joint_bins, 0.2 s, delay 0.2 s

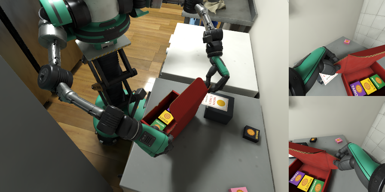R joints 74 25 -45 57 80 -62 15, 691 -98 181, -10 58 -81, 98 21 3, 0, tips 16 42 124, 22 54 126, 4 53 125, -12 52 121, -28 51 109. L joints 86 59 -80 96 72 -42 66, 628 183 178, 14 -58 -80, -98 -21 -2, 0, tips 16 -39 124, 21 -52 125, 2 -50 125, -12 -48 122, -27 -49 109. Torso joints 270. Base. Camera 846 -299 720, -50 35 -79, 57 82 0

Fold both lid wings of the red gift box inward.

128 128 128 129 128 128 128 0 128 128 128 128 128 128 128 128 128 128 128 128 128 128 128 128 128 128 128 128 128 128 0 128 128 128 128 128 128 128 128 128 128 128 128 128 128 128 128 128 128 128
